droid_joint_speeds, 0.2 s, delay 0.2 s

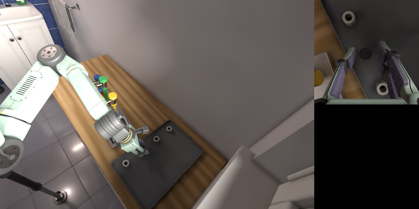R joints -43 107 84 133 99 74 -73, 639 -187 54, 41 -16 -90, -36 -93 0, 43. Torso joints 586. Base. Camera 460 -422 688, 46 47 -75, 78 -62 10

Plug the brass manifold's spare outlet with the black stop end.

[0.00, 0.00, 0.00, 0.00, 0.00, 0.00, 0.00, 1.00, 0.000, 0.000, 0.000, 0.00]
